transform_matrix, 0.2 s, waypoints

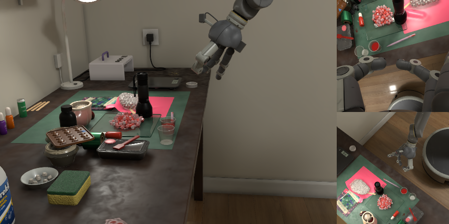R 534 423 927, 39 43 -82, 48 -85 -22, 18, tips 0 -25 157, 30 119 162, 0 16 158, -30 119 162. Camera -323 1171 1194, 76 -56 -33, -60 -80 -3
matrix: 0.788 0.479 0.385 0.534 0.308 -0.850 0.428 0.423 0.533 -0.219 -0.817 0.927; gripper: 0.018; thumb: 0.000 -0.025 0.157; index: 0.030 0.119 0.162; middle: 0.000 0.016 0.158; ring: -0.030 0.119 0.162

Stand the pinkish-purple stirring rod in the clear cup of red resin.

matrix: 0.835 0.373 0.404 0.541 0.241 -0.909 0.341 0.431 0.494 -0.187 -0.849 0.915; thumb: 0.000 -0.023 0.158; index: 0.030 0.124 0.158; middle: 0.000 0.021 0.160; ring: -0.030 0.124 0.158
